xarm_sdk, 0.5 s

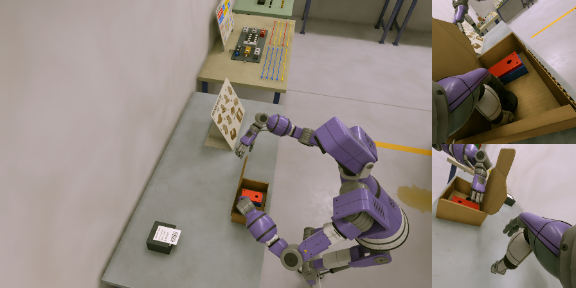R 579 -270 901, 9 16 -98, 48 86 19, 76, tips 15 1 124, 21 92 125, 4 92 125, -13 93 121. L 520 51 797, 4 0 -100, -17 99 -1, 46, tips 14 -17 124, 21 -79 125, 4 -77 125, -13 -72 121. Base. Camera 472 976 2202, 16 -69 -71, -97 -24 2
right.set_servo_cartesian([579.5, -270.4, 901.3, 169.1, 0.0, 150.7])
right.set_gripper_position(672)
right.move_thumb(15.3, 1.3, 124.4)
right.move_index(20.8, 92.0, 125.0)
right.move_middle(3.7, 92.3, 125.4)
right.move_ring(-12.5, 93.0, 121.4)
left.set_servo_cartesian([519.7, 51.4, 797.2, -179.7, 2.3, -170.2])
left.set_gripper_position(411)
left.move_thumb(14.4, -16.5, 124.1)
left.move_index(21.1, -78.6, 125.0)
left.move_middle(3.6, -77.2, 125.2)
left.move_ring(-12.8, -71.8, 121.3)
base.move(0.0, 0.0, 0.0)

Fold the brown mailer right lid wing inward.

right.set_servo_cartesian([589.1, -260.2, 970.5, 165.6, -0.1, 155.1])
right.set_gripper_position(850)
right.move_thumb(15.2, -12.7, 123.3)
right.move_index(20.9, 106.1, 124.2)
right.move_middle(3.7, 106.3, 125.5)
right.move_ring(-12.6, 105.9, 121.5)
left.set_servo_cartesian([519.1, 52.4, 787.3, -180.0, 2.1, -170.2])
left.set_gripper_position(278)
left.move_thumb(18.5, -55.5, 111.1)
left.move_index(20.2, -54.6, 120.0)
left.move_middle(4.1, -64.3, 122.1)
left.move_ring(-12.8, -72.1, 121.3)
base.move(-0.1, 0.0, 0.0)
